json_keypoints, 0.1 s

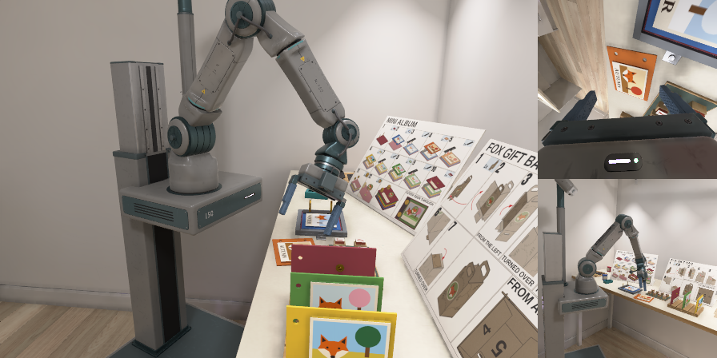R 468 -71 68, -13 -55 -83, 70 54 -47, 110. Base. Camera 791 -773 370, -50 83 -26, 86 52 0
{"arm": {"points": [483.8, -5.7, 167.4, 422.4, -106.3, 98.5, 513.2, -36.0, 37.6]}, "base": [0.0, 0.0, 0.000]}

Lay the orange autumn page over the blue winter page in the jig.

{"arm": {"points": [472.4, -23.6, 167.1, 411.3, -109.4, 80.4, 507.0, -33.8, 35.5]}}
